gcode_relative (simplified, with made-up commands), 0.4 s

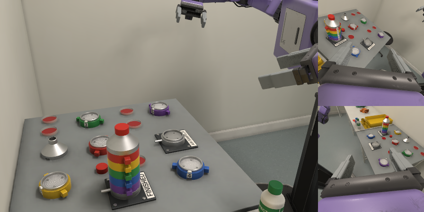R 489 -125 1127, 1 92 -38, 98 7 19, 94. L 327 487 1125, 69 -57 -43, -56 -81 17, 94. Base. Camera 537 1106 1331, 6 -90 -43, -100 -7 0

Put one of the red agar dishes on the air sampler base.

M100 (base) 5.8 0.0 1.0
